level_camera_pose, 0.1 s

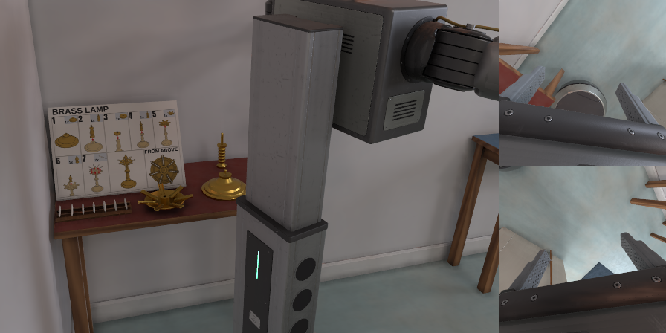R 770 545 1174, 11 96 25, 23 -27 93, 110. L 431 552 1554, 18 97 17, 74 -1 -68, 110. Base. Camera 1496, 2 42 91, 100 -4 0
R692636544511596525523473593110 L608638639518597517574499432110 B500500500

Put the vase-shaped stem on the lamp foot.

R692636544512596524523473594110 L608638639518597517574498432110 B500500517
